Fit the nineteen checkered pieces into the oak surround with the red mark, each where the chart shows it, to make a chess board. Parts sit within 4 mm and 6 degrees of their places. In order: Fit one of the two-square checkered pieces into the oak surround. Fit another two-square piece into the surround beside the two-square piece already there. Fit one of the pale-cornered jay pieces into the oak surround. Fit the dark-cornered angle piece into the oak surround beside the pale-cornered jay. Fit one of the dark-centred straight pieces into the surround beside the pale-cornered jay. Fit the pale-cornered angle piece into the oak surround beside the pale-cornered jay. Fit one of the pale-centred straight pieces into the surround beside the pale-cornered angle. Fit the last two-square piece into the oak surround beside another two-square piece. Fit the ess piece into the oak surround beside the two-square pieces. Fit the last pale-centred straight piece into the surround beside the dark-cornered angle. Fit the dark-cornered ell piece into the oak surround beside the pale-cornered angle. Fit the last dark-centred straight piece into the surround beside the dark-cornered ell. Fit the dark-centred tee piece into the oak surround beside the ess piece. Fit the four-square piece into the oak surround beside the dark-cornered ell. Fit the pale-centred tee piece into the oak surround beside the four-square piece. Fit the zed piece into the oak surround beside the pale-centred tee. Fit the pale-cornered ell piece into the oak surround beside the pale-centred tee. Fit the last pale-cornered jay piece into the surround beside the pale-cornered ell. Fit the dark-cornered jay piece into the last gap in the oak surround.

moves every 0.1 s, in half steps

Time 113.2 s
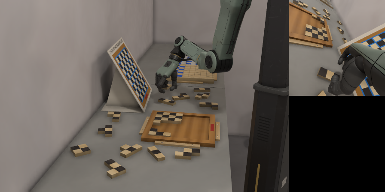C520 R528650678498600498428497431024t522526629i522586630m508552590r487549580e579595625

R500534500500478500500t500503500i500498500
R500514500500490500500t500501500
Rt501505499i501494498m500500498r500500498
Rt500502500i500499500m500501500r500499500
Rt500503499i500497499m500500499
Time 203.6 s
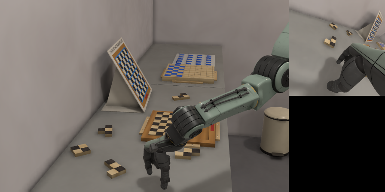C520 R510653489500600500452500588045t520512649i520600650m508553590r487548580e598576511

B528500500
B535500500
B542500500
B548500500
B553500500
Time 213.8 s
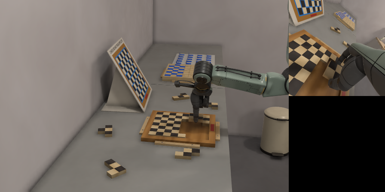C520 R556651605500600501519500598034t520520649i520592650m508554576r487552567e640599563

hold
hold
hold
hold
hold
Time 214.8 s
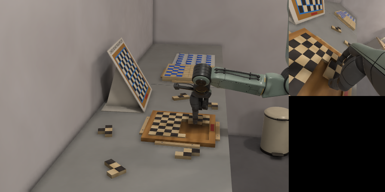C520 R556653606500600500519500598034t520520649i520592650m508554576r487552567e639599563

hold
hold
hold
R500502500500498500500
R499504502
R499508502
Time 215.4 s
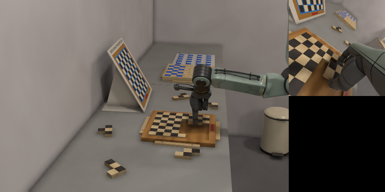C520 R556654606500600500518500598034t520520649i520592650m508554576r487552567e640599563

R500510500
R500512500
R500512500
R500510500
R500506500
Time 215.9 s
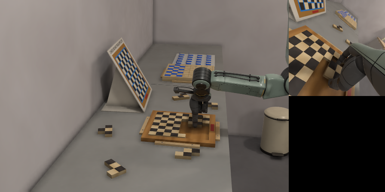C520 R556657606500600500518500598034t520520649i520592650m508554576r487552567e639599563

R501504498
R502502497
hold
R503500499
hold
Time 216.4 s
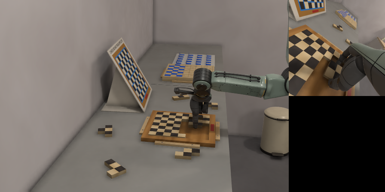C520 R556658606500600500518500598034t520520649i520592650m508554576r487552567e640599563

hold
Rt501518497i502482497
Rt500506499i500494499
Rt500499500i500501500
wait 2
Rt500499500i500501500
Rt500497500i500503500
Rt500494500i500506500m500499504r500499503
Rt500496500i500504500m500498508r500499506
Rm500498509r500499506
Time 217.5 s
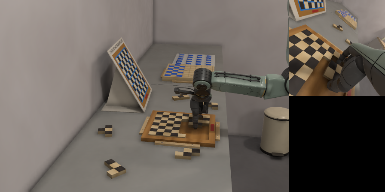C520 R556658606500600500518500598044t520513649i520599650m508552582r487551572e640599563

Ri500499500m500500508r500499507
Rt499501500m500500506r500499506
Rr500498505
Rm500500502
R500498500503500499500
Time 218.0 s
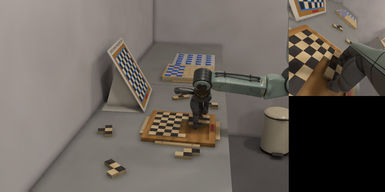C520 R556658606500600501518499598043t519514649i520598650m508552589r487548579e640599563

R499494497510500499500
R499492494517500497500
R500492493522500495500
R499494494522500495500
R499496502
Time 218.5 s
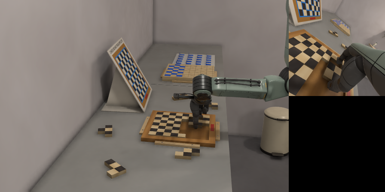C520 R556656605503598518518482597043t519514649i520598650m508552589r487548579e639599564

R501498510503500499500
R502500518
R505500522
R506500520
R504500519
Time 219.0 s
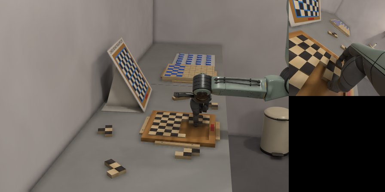C520 R557656610503598517518482597043t519514649i520598650m508552589r487548579e640599564

R502500516
R502500511
R501500506
R502500504
R501500503
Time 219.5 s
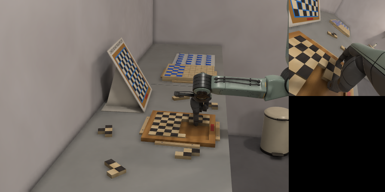C520 R557656613503598518518482597043t519514649i520598650m508552589r487548579e640599563

hold
hold
hold
R500490500
R500478500
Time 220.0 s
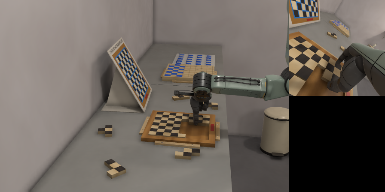C520 R557654613503598518518482597043t519514649i520598650m508552589r487548579e640599563

R500470500
R500466500
R502468501
R500474500
R500486500
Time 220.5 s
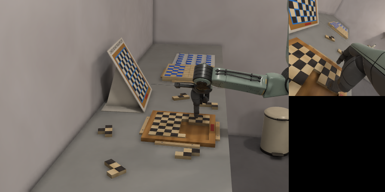C520 R557646613503598518518482597043t519514649i520598650m508552589r487548579e640599563

R500496500
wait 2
Rt500499500i500502500
Rt500494501i499508501
Rt500484501i500516501
Rt500479499i500518499
Rt501481497i501517497
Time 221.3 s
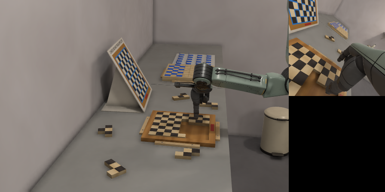C520 R557646613503598518518482597066t519499650i519614651m508552589r487548579e640599563

Rt500488498
Rt500494499
hold
hold
R486500493t500507502i500492502
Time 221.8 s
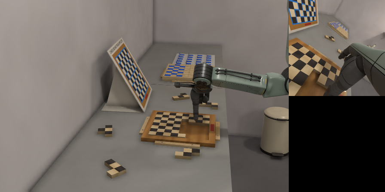C520 R557646613503598518518482597083t519487647i520625648m508552589r487548579e640599563

R469500485498498499500t500511502i500488502
R443500470496494499500t500511501i500486501
R417500455494492501500t500509500i500488500
R399498446494490501500t500508499i500490500
R392498442494488501500t500509499i500490495
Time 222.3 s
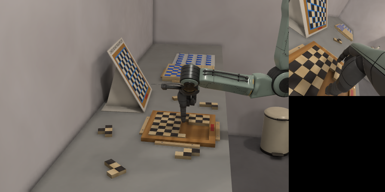C520 R540646603502599515513485598058t520502649i520606650m508552589r487548579e625599564

R389500440493488500500t500509499i500490490
R389500440492490502500t500510494i501490485
R388498441492490502500t501511486i502491485
R388500441492488502500t502511482i502491491
R389502440492488502500t502508486i501497496
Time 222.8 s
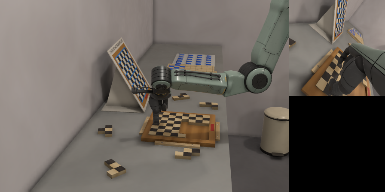C520 R509646586501600509502491600031t521520636i522588631m508552589r487548579e597593560

R392508442492488502500t501505493i501497499
R410520451494490501500t500503498i500497500
R429532463494492501500
R440538468494494501500t500502500i500498500
R454536475496496502500t500504500
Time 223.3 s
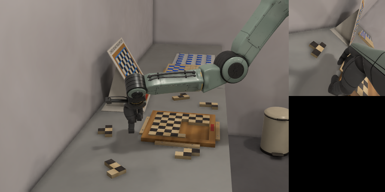C520 R485653573501600505494495600023t522526629i523584631m508552589r487548579e574582554

R468530484498496503500t500502499i500498499
R484516495t501505498i501494498m500500497r500500498
R496504499t500502500i500500501m500500501r500500501
Rt500503500i500498500m500500499r500500499
Rt500499501i500503501m500500502r500500501
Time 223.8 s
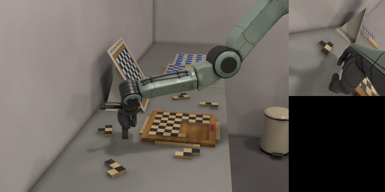C520 R481657570500600504493496600017t522530628i523581630m508552589r487548579e569578553

Ri500502500
Rr500500501
B504500500
B515500500
B529500500
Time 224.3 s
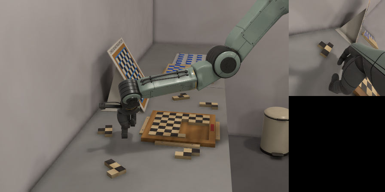C520 R479656572499600504493496600019t522529629i523583630m508552590r487548580e567578555

R495504504498500499500 B540500500
B547500499
B548500499
B543500500
R504496498 B534500500
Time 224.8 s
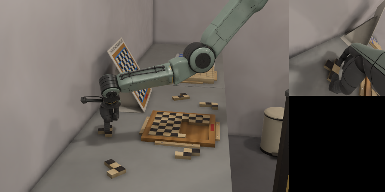C520 R460657588500600503493497600019t522529629i523583630m508552590r487548580e549578570

B522500500
hold
hold
hold
hold
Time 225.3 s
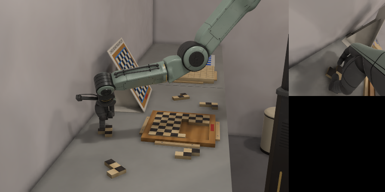C520 R457657591500600503493497600019t522529629i523583630m508552590r487548580e545578574

hold
hold
hold
hold
R502510497
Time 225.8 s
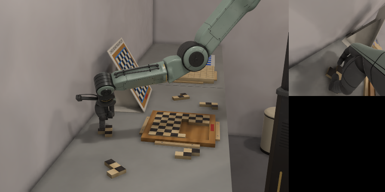C520 R456657591500600503493497600019t522529629i523583630m508552590r487548580e545578574

R501520498
R500524500
R500520500t500502500i500498500
R500514500
R500508500t500505499i500495499m500500497r500500498
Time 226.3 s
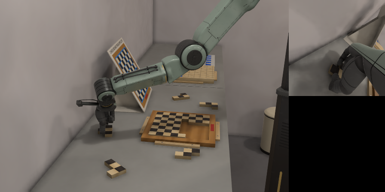C520 R457662591500600504493496600017t522531629i523581630m508552590r487548580e543576573

Rt500499500i500499500m500501500r500500501
Rt500503499i500496499m500500499r500500499
Rt500499501i500499501m500500502r500500501
Rt500503501i500496501m500500501
Rt500503501i501496501
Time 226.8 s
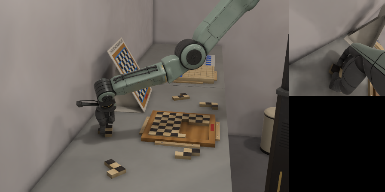C520 R456663591500600503493497600013t522533628i523578630m508552589r487548579e542576573

Rt500504500i501495500
Rt500502498i500497498
R500502500t500507496i501492495m500500497r500500497
Rt501513494i502487493m500499496r500500496
Rt502515494i503485493m500500496
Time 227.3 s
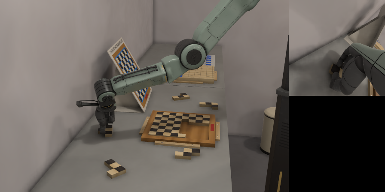C520 R456663591500600503493497600012t522534629i523577631m508552587r487548577e542576573

Ri503484493m500500496r500500496
Rm500500496
R500500500m500500496r500500497
R500494500m500500496r500501497
R500488500
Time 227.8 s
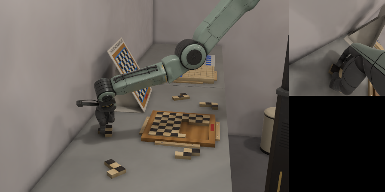C520 R457662591500600503493497600012t523534630i524576631m508552581r487548573e543576573

R500482500t501516493m500500496r500501497
R503478499
R500478500m500501497r500501497
R500484500
R500492500
